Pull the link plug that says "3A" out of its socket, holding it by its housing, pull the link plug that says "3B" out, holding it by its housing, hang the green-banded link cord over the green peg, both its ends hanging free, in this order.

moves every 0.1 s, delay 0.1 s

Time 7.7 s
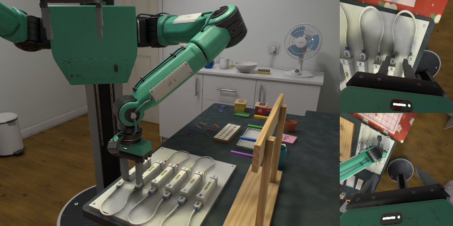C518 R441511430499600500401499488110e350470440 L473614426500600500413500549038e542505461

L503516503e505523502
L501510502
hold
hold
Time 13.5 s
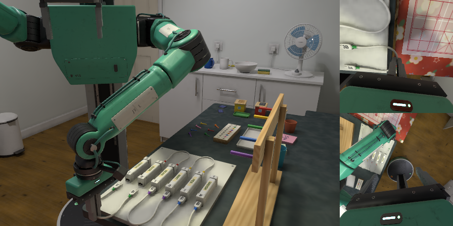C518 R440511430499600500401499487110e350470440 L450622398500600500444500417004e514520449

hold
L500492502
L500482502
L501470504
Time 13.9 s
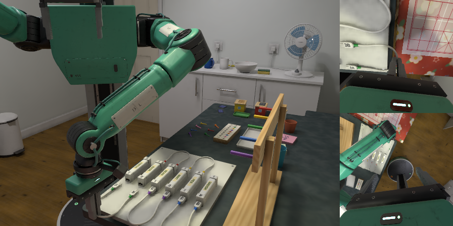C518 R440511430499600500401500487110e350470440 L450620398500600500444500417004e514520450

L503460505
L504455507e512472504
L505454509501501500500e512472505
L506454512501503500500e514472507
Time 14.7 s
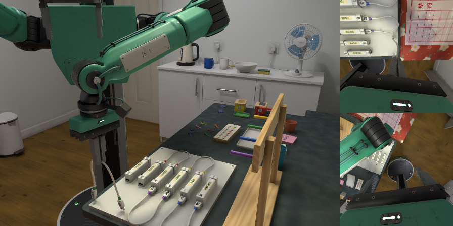C518 R440511430499600500401500487110e350470440 L456583406501600499432500426004e527496455

L527461526501524497500
L535468524501523497500e533483524
L543474521501523498500e535487527
L549482518502521498500e536493529
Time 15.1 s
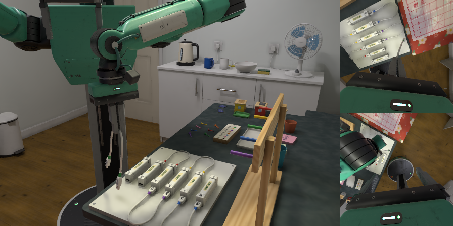C518 R440511430499600500401500487110e350470440 L468568416504600499411503454004e540487464

L551489516501520497500e536499530
L552492514501519497500e535502531
L553493512501519498500e533504532
L553494512501519498500e531505533
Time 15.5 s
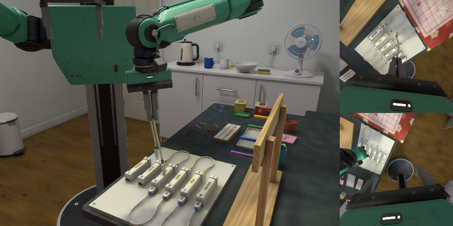C518 R441511430499600500401500488110e350471440 L491563422506600499402506483004e557485477

L552494512501520497500e529506534
L553494510501520497500e526508533
L552494507500520497500e523509532
L547496502500518498500e517507526
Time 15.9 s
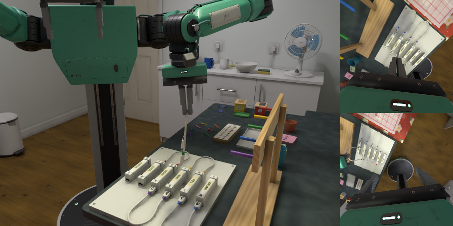C518 R441511431499600500401499487110e350471440 L514561425508600497401509512004e570488493

L543497498501517498500e512506520
L538498494501515498500e508506513
L535498491500514498500e505505508
L527498491500512498500
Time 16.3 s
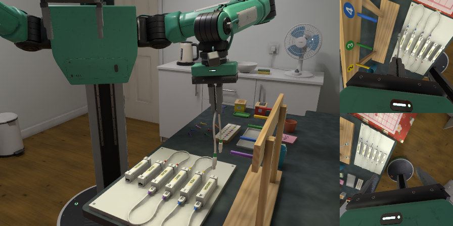C518 R441511430499600500401499488110e350471440 L533560423509599496407510536004e577491503

L518499493500508499500
L509499496499504499500
hold
L499498501
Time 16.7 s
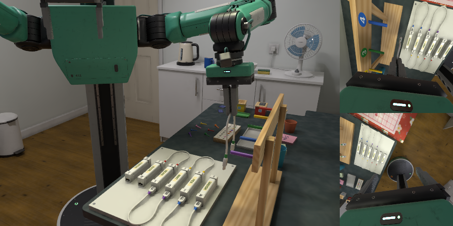C518 R441511430499600500401499487110e350471440 L540560420510599494412512546004e578492505

hold
hold
hold
hold
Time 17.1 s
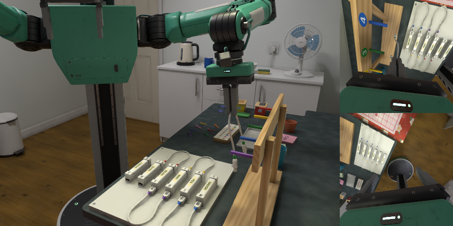C518 R441511430499600500401499488110e350471440 L540560420510599494412512546004e578492506

L498499501
L497499501
hold
hold
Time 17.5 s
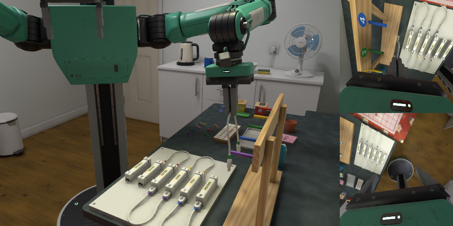C518 R441511430499600500401499488110e350471440 L539560420510599494412512545004e578492505

hold
hold
hold
hold
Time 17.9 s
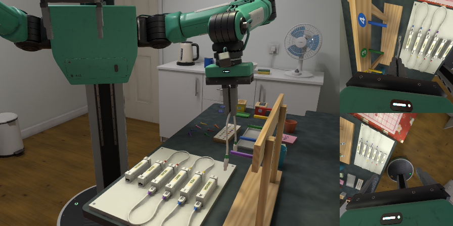C518 R441511430499600500401499488110e350471440 L539560420510599494412512546004e578492505

hold
hold
hold
hold
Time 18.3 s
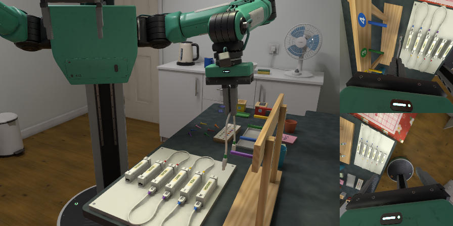C518 R441511430499600500401499488110e350471440 L539560420510599494412512546004e578492505

hold
hold
hold
L507499496500501500500
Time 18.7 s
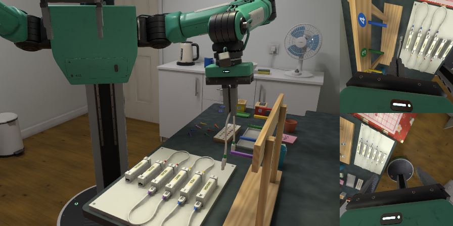C518 R441511430499600500401499488110e350471440 L539560420510599494412512546004e578492505

L516499491
L521499488
L523500487500501499500
L522502488
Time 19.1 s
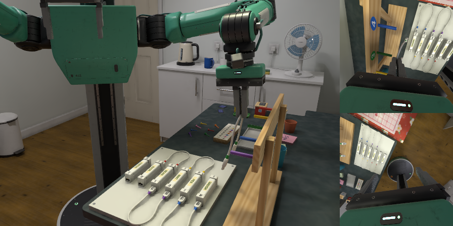C518 R441511430499600500401499488110e350471440 L547560415510599494412511547004e578493505

L519504489500501500500
L512506493
L506507497
L502505500
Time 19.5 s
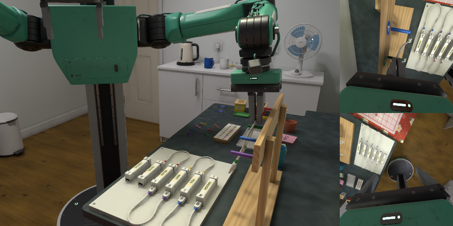C518 R441511430499600500401499487110e350471440 L554563411510599494413511548004e578495503

hold
hold
hold
hold
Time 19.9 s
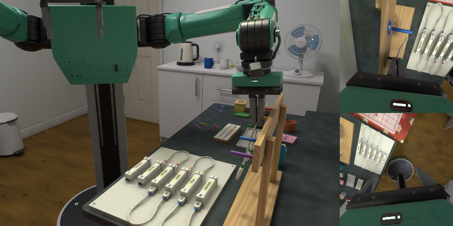C518 R441511431499600500401499487110e350471440 L554564411510599494413512548004e578495503

hold
L499499501500500500511
Le497496495
L498499501
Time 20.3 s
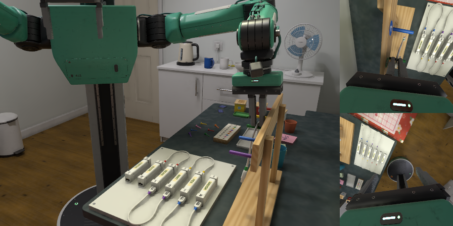C518 R441511431499600500401499487110e350471440 L555564411510599494413511548014e578495503

hold
L498498501
L497491502
L495482503
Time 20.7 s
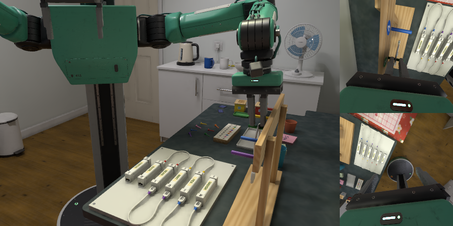C518 R441511430499600500401499487110e350471440 L554563411510599494413511548015e577494503

L486480508
L477483512
L477488512
L482493510
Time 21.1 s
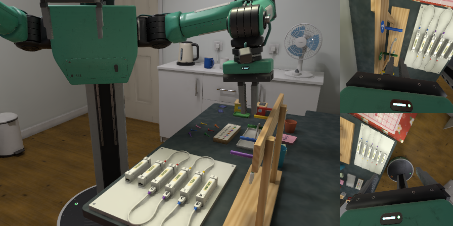C518 R441511431499600500401499488110e350471440 L548556414510599494413512548015e578492504

L489497506
hold
hold
hold
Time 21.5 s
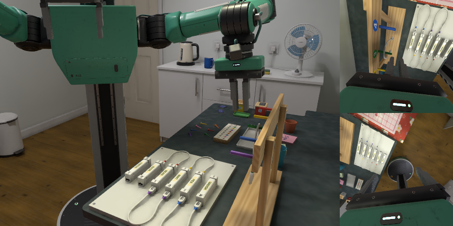C518 R441511430499600500401499487110e350471440 L544555416510599494413512548015e578491505

L491494505500500499540
L481489510500500499540
L472484515500500500540e497490499
L467481517500500500540
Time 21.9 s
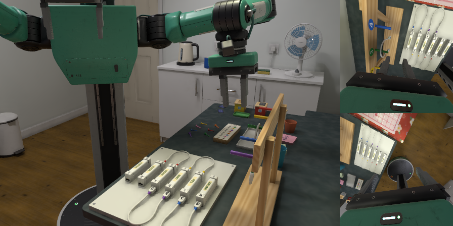C518 R441511430499600500401499487110e350471440 L540553419511599494413512548047e578490505

L471483515500500500540
L480488511500500500535
L490494506
hold
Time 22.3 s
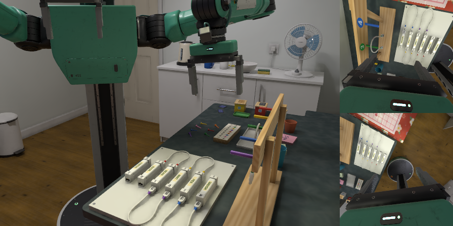C518 R441511431499600500401499488110e350470440 L529547424511599494413512548110e577487505

hold
hold
hold
hold
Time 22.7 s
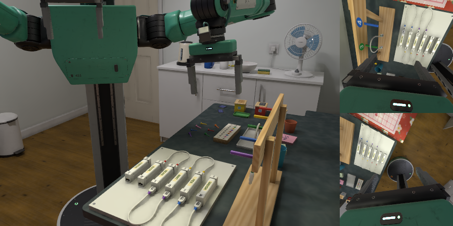C518 R441511430499600500401499487110e350470440 L529547424510599494413512548110e577486505

hold
hold
hold
hold
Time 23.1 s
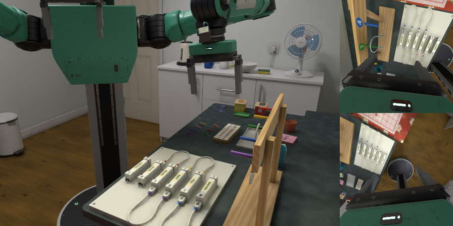C518 R441511430499600500401499487110e350470440 L529547424510599494413512548110e577486505

hold
hold
hold
hold
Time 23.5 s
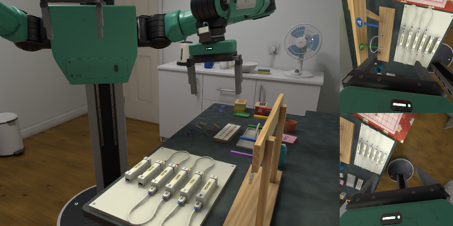C518 R441511430499600500401499487110e350470440 L529547424510599494413512548110e577486505

done
